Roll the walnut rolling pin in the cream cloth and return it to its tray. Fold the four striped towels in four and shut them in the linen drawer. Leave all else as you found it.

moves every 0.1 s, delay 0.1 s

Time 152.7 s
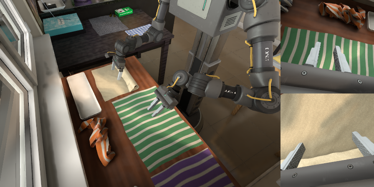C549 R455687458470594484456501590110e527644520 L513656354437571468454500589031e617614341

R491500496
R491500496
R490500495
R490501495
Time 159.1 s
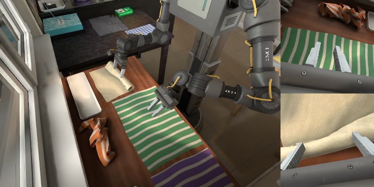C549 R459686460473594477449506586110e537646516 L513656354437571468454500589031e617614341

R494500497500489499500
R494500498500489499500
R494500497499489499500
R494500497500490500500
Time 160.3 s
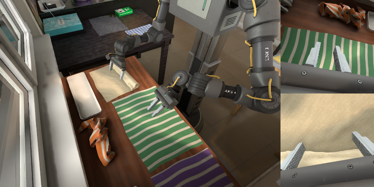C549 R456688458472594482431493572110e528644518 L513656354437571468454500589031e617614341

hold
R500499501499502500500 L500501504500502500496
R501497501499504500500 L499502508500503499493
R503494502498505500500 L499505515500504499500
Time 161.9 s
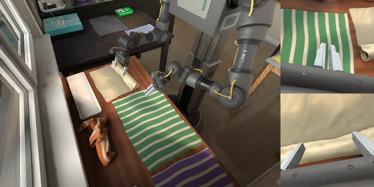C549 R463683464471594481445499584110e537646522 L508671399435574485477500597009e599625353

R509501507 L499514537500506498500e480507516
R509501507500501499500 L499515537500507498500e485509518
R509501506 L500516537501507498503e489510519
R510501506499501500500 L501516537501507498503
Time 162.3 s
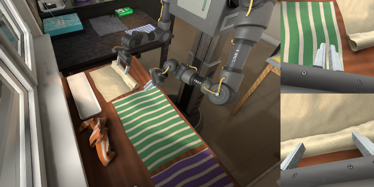C549 R466683467471594482446500584110e541646524 L507677414435576490486501599009e592628360

R509501506 L501516536501506497491
R508502506 L500515535500506497500
R509503505 L498515532500506498500
R509503505 L495514529500506498500
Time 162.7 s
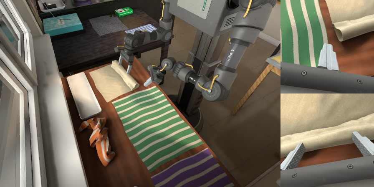C549 R470684469471594481446500584110e545646527 L507684428437578496495500600000e588633369

R509503506 L493513526
R508503506 L490511524501502499500
R507503505 L489510522
R506503503 L487510521500501500500
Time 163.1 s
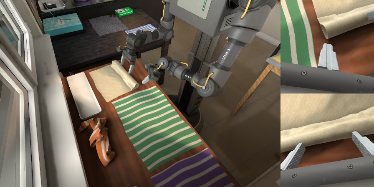C549 R473685471471594481446500584110e548646530 L504689438439579500499500600000e585636378

R504502502 L487509521
L487508518e487501519
L489507515e489500516
L490505511
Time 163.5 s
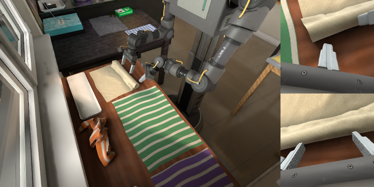C549 R475686472471594481446500584110e549646532 L499693446439579500500500600000e581637387

L494504508
L496502503
L497500500
hold
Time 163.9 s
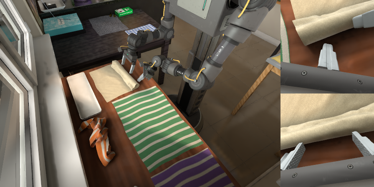C549 R475686472471594481446500584110e549646532 L496694449439579500500500600000e578637391

L498499499
L499500499
hold
hold
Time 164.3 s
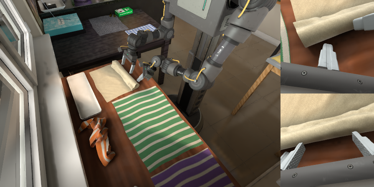C549 R475686472471594481446500584110e549646532 L495694448439579500500500600000e578637391

hold
R501504499501500500500
R501508499501500499500
R500509500 L499500500
R499507500
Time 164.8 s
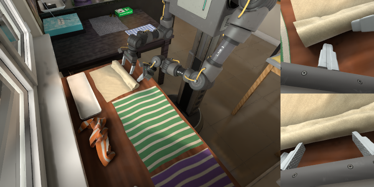C549 R475688472471594482446500584110e547646533 L495694448439579500500500600000e578637391

R497504498 L498500498
R494501495 L496500497
R492499494 L495500497
R491499494 L495500497
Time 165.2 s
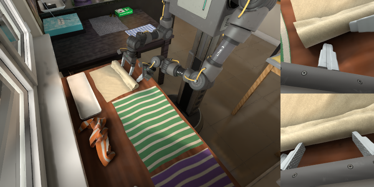C549 R473689470471594482446500584110e546646532 L494694448439579500500500600000e578637391

R491498495 L496500497
R491498495 L495500497
R491499495 L495500497
R491499495 L495500497
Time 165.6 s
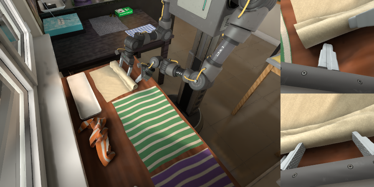C549 R470688468472594482446500584110e544646529 L492694446439579500500500600000e578637391

R491498495 L496500497
R491498494 L495500497
R491498494 L495499497
R491499495 L495500497
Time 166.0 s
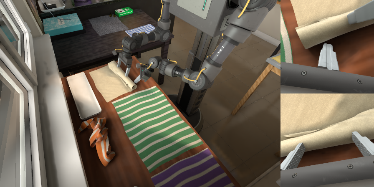C549 R466687466472594482446500584110e541646526 L490694445439579500500500600000e578637391

R492499495 L496500497
R492499495 L496500497
R491500495 L495499497
R491500495 L495500497
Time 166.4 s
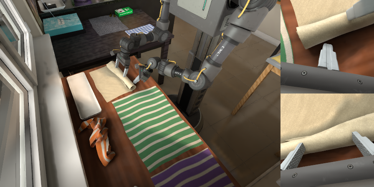C549 R463687464472594482446500584110e538646523 L489694444439579500500500600000e577637391

R491501495 L495500497
R491502495 L495500497
R491503495 L495500497
R492503496 L495500497
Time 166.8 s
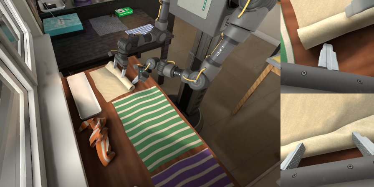C549 R460687462471594482446500584110e534645521 L487694443439579500500500600000e577637391

R495503497
R498502499
R500499500
R500496500
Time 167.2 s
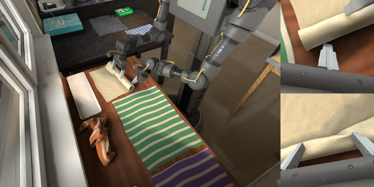C549 R458687461471594482446499584110e532645520 L486694442439579500500500600000e576637392

R500494500
R501493500
R505494502
R508496505
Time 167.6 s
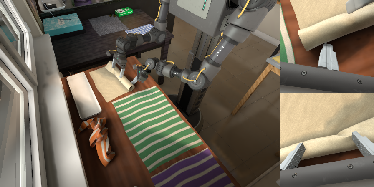C549 R458685461472594482446500584110e532645519 L486694442439579500500500600000e576637392

R510498507 L500500500
R511500507
R510501506
R510503506
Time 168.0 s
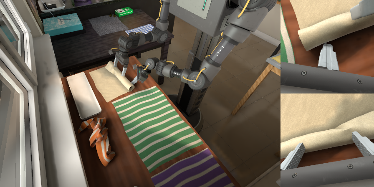C549 R462684463472594482446500584110e536646521 L486694442439579500500500600000e576637392

R510503506
R510504506
R507502504
hold
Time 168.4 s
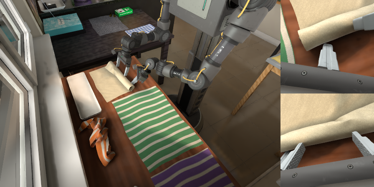C549 R466685466472594482446500584110e540646524 L486694442439579500500500600000e576637392

hold
hold
R500505501500499500500 L501500500
R500510502 L502500501
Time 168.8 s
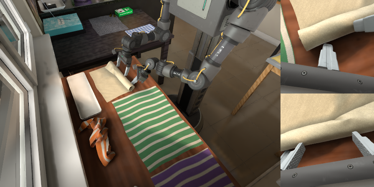C549 R466685466472594482446500584110e540646525 L486694442439579500500500600000e577637392

R501510502 L503500502500499500500
R500507501e495500506 L503500502
R497503498 L500500500
R492501495 L497501498
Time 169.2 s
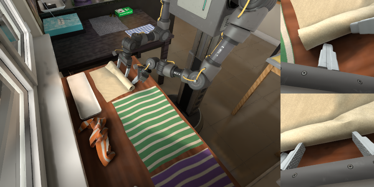C549 R466689466471594481445500584110e540646526 L487694443439579499499500600000e577637392

R490501494500500500500 L495501496
R490501494 L495500497
R491501494 L494500497
R490501494501500500500 L494500497
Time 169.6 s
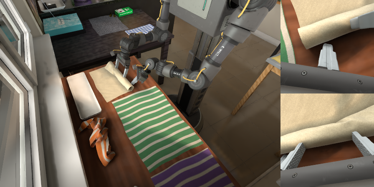C549 R463688464471594480445501584110e537646524 L485694442439579499499500600000e576637392

R490501494 L494500496
R489501493 L495500496
R490501494 L495500497
R490501494 L495500497
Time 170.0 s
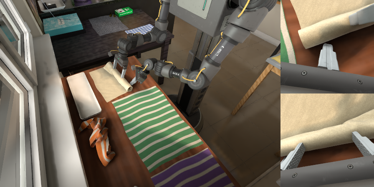C549 R459687462472594480445501583110e534645521 L483694441439579499499500600000e576637392

R490501494 L495500497
R490501494 L495500497
R490501494 L495501497e496498497
R490502495 L495501496e496498497
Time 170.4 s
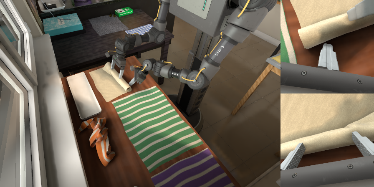C549 R456686459472594480445501584110e531645518 L481694439439579499499500600000e575637392

R491502495 L495500496
R491502495 L495500497
R491502495 L495500497
R491502495 L495500497
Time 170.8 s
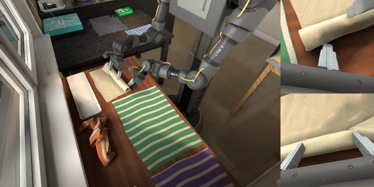C549 R452687457471594481445500584110e527644517 L479694438439579499499500600000e574636392

R491503495 L495500497
R492502495 L495500497
R495502497
R498500498
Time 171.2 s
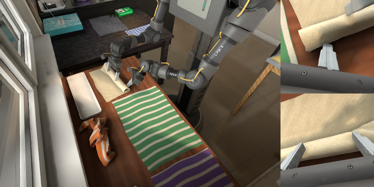C549 R449687455471594482445500584110e523643515 L478694437439579499499500600000e573636392

R500497500
R500494500
R500492500
R501492500
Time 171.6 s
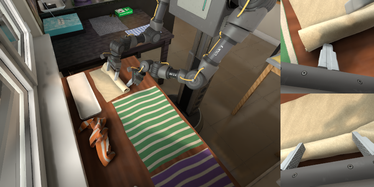C549 R449686455471594481445500584110e523643515 L477694437439579499499500600000e573636392

R504494503
R508497505
R511499507
R511499507
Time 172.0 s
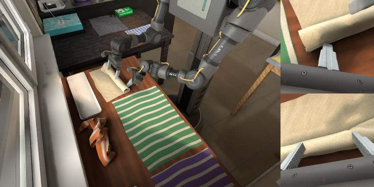C549 R451684456471594481445500584110e525643514 L477694437439579499499500600000e573636392

R511501507
R510503506
R510504506
R510504506
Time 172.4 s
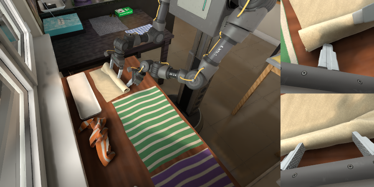C549 R455685459471594481445500584110e529645517 L477694437439579499499500600000e573636392

R507502504
R503501502
hold
hold
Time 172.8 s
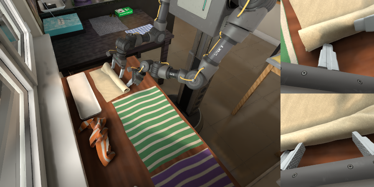C549 R457685460471594481445500584110e531645519 L477694437439579499499500600000e573636392

R500500500
R501502501
R503506501 L502499501
R503509501 L503499502501501500500
